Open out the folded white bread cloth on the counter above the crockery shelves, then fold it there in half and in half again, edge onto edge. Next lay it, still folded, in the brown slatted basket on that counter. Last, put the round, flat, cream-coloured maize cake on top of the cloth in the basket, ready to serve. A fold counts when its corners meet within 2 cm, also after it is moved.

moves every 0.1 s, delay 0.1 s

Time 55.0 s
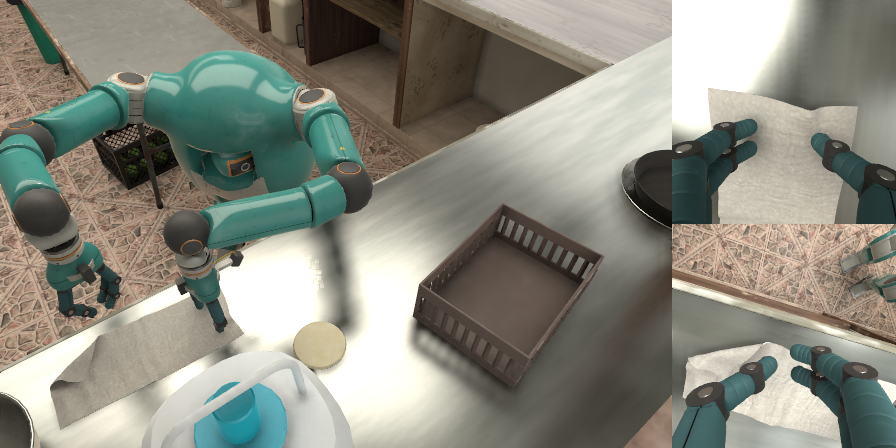C546 R395686379500600500556500583012t500485645i512514646m488514646e355643440 L441701385498600503555503417050t500534645i512467647m488467647e508651420

hold
L500502500
hold
R499501500
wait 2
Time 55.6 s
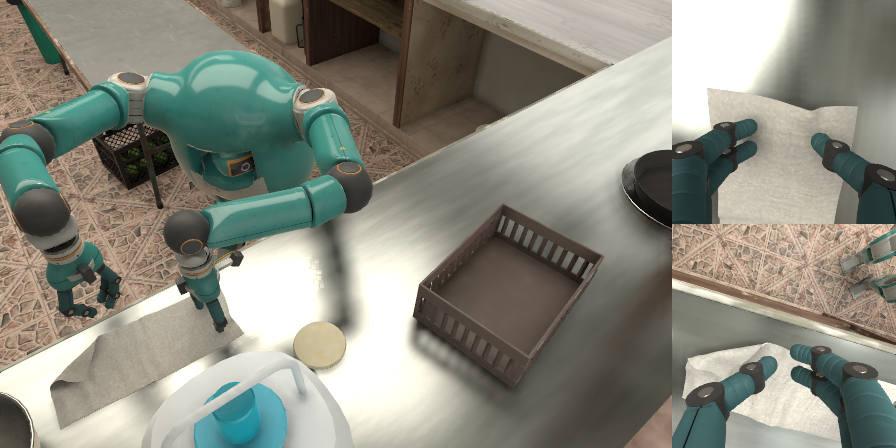C546 R395686379500600500556500583012t500485645i512514646m488514646e355643440 L441701385499600502555503417050t500534645i512467647m488467647e508651420

hold
L510502508501499501500
R502500500500499500500 L520502516
R512502500500498500500 L526502520501499500500
R522504500500496500500 L526503521
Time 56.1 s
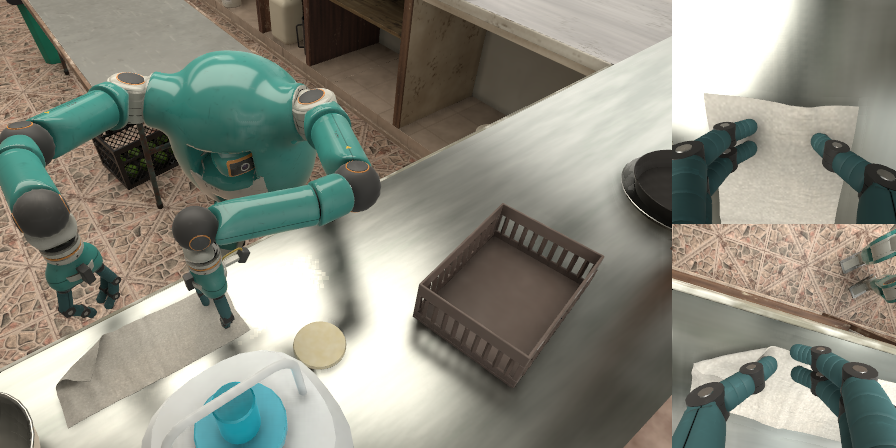C546 R395686379500600500555500583012t500485645i512514646m488514646e355643440 L445701388498600502556503417050t500534645i512467647m488467647e513651421

R525506499500496500500 L527503521501499500500
R525505499500496500500 L527502521501498500500
R525505499500495500500 L527502521
R526505499500495500500 L528503522
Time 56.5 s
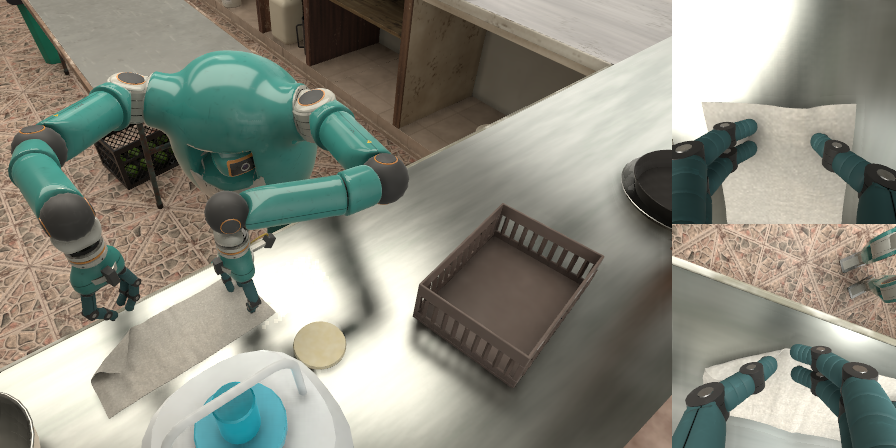C546 R405688379500600500550500586012t500485645i512514646m488514646e362644438 L456701397498600502557502418050t500534645i512467647m488467647e526650426

R526506499499496500500e519498498 L529503523501499500500
R525506499499496500500e520498498 L529503523
R525506500500495500500 L529503523502499500500t500500501
R524505500500496500500 L528503522
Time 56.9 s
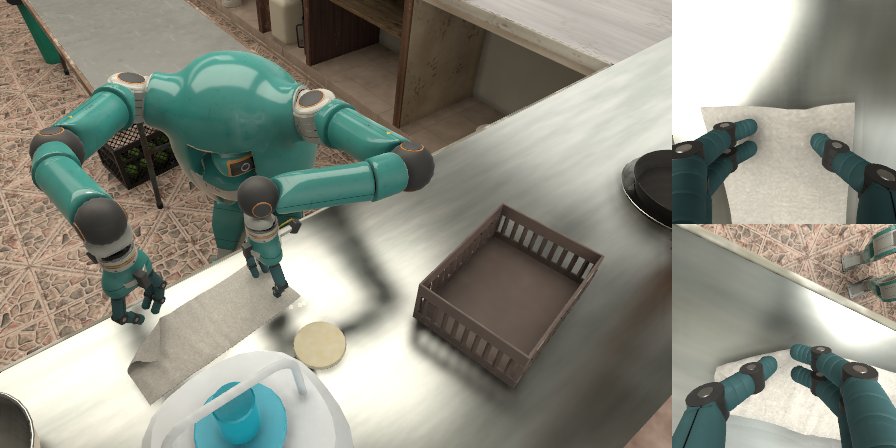C546 R416690378500600500544500590012t500485645i512514646m488514646e371644437 L468701406498600501558502419050t500534645i512467647m488467647e539649434

R515504499500498500500 L519503515502499500500t500501501
R505501499500499500500
hold
R499500500
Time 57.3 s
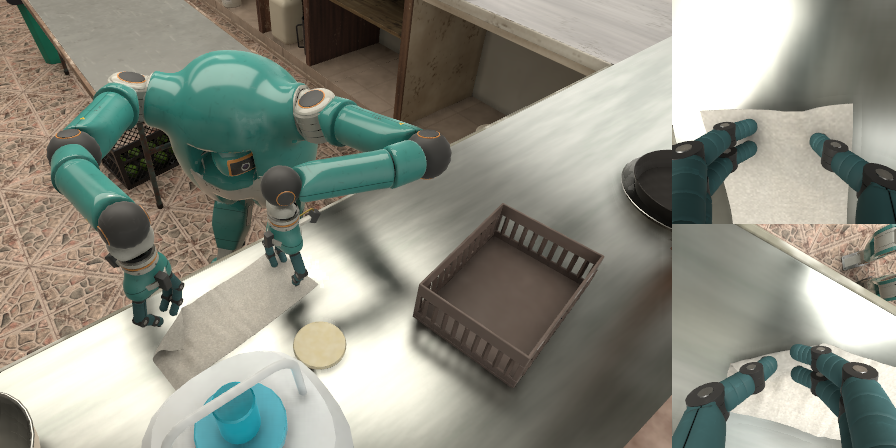C546 R423692378500600500540500592012t500485645i512514646m488514646e377645437 L476701412497600501559503419049t500533646i512467647m488467647e547648441

hold
Lt500502500
R501500497499500500500t500495500i500505500m500505500
R509500483493500500500t500493500i500507500m500507500
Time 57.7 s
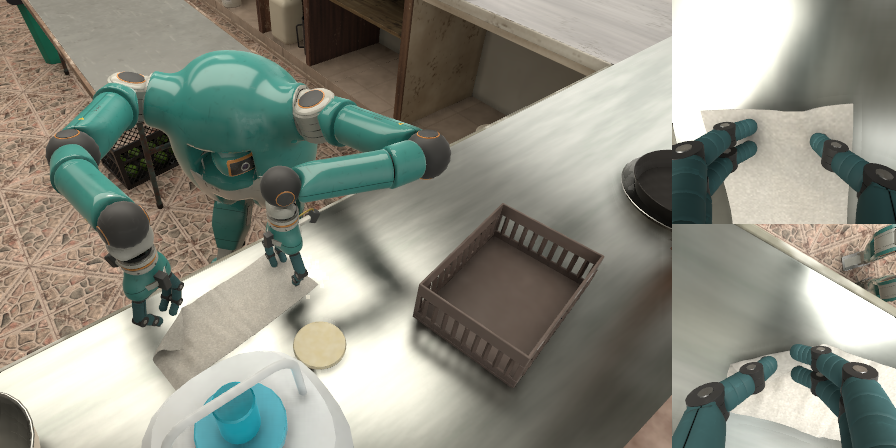C546 R423692378500600500540500592012t500485645i512514646m488514646e377645437 L476701412498600502559503419049t500533645i512467647m488467647e547648440

R517500470486500499500 L501503501501500500500t500502501
R519500467485500499500 Lt500502501
R516500469486500500500
R514500474489500500500
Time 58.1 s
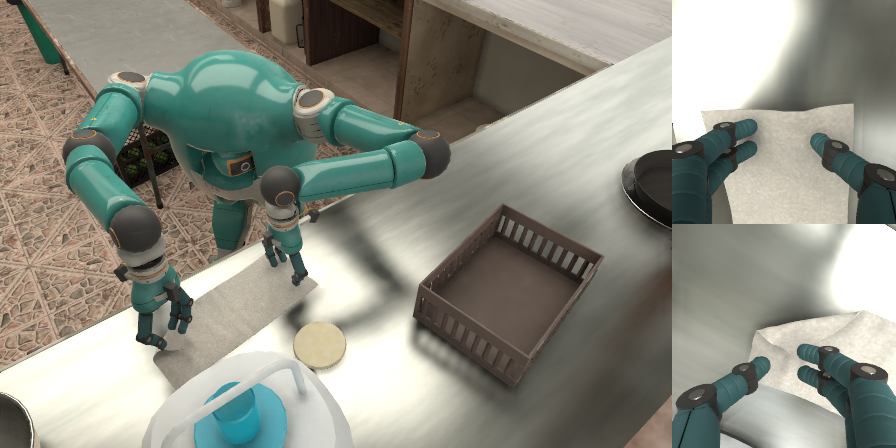C546 R428692368501599484540514590025t500478645i512520646m488520646e384646437 L476701412498600502559503419050t500534645i512467647m488467647e546648440

R511501479491500499500
R507504484
R503508489498500500500
R503514493
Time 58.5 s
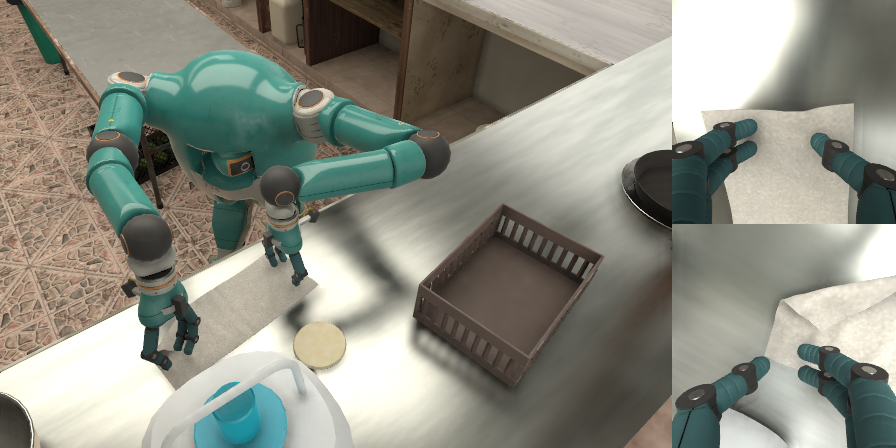C546 R433693358502596472540525588026t500478645i512521646m488521646e395647438 L476701412498600502559503419050t500534646i512467647m488467647e546648440

R500519495499500500500
R496514498
R490505502 Lt500503501
R485500505
